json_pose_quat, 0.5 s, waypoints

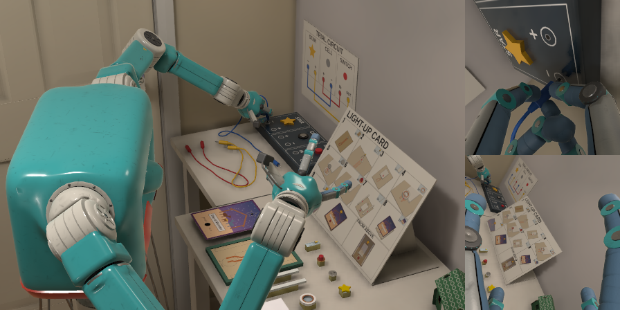R 437 -195 432, 32 94 -11, 94 -33 -12, 126, tips 0 -73 123, 72 0 123, 0 72 123, -72 0 123. L 419 790 65, 58 53 -62, -29 -57 -76, 0, tips 0 18 123, 12 0 124, 0 17 79, -7 0 122. Base. Camera 290 -1390 1159, 1 87 -50, 100 -2 -2
{"right": {"position": [0.437, -0.195, 0.432], "rotation": [0.419, -0.631, -0.397, -0.517], "gripper": 0.126, "thumb": [0.000, -0.073, 0.123], "index": [0.072, 0.000, 0.123], "middle": [0.000, 0.072, 0.123], "ring": [-0.072, 0.000, 0.123]}, "left": {"position": [0.419, 0.790, 0.065], "rotation": [0.376, -0.859, 0.269, -0.222], "gripper": 0.000, "thumb": [0.000, 0.018, 0.123], "index": [0.012, 0.000, 0.124], "middle": [0.000, 0.017, 0.079], "ring": [-0.007, 0.000, 0.122]}, "base": [0.000, 0.000, 0.000]}

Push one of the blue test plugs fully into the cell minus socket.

{"right": {"position": [0.438, -0.194, 0.432]}, "left": {"position": [0.419, 0.790, 0.058], "rotation": [0.374, -0.859, 0.269, -0.222], "index": [-0.001, 0.000, 0.119], "ring": [0.004, 0.000, 0.116]}, "base": [0.000, 0.000, 0.001]}
